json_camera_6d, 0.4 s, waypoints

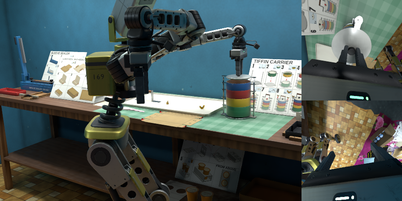R -22 -18 1068, 5 97 23, -8 24 -97, 110. L 445 -140 1931, 5 97 23, -52 22 -82, 23. Base. Camera 1349, -5 -97 -23
{"right": {"position": [-0.022, -0.018, 1.068], "rotation": [0.995, -0.030, -0.091, -0.082, 0.238, -0.968], "gripper": 0.110}, "left": {"position": [0.445, -0.140, 1.931], "rotation": [0.853, 0.079, -0.516, -0.520, 0.225, -0.824], "gripper": 0.023}, "base": [0.000, 0.000, 0.000]}

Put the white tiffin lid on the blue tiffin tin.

{"right": {"position": [-0.022, -0.018, 1.068], "rotation": [0.995, -0.030, -0.092, -0.082, 0.238, -0.968], "gripper": 0.110}, "left": {"position": [0.445, -0.138, 1.933], "rotation": [0.853, 0.078, -0.517, -0.520, 0.226, -0.824], "gripper": 0.000}, "base": [0.000, 0.000, 0.000]}
